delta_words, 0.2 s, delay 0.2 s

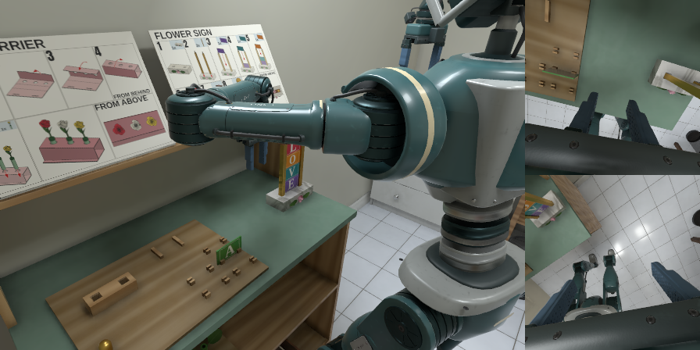R 447 174 981, 0 100 0, 89 0 45, 110. L -13 407 844, -1 100 0, 65 0 76, 43. Base. Camera 639, 0 47 88, 100 -1 0

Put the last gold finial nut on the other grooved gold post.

R right 0 L left 57 down 32 near 81 ccw 20
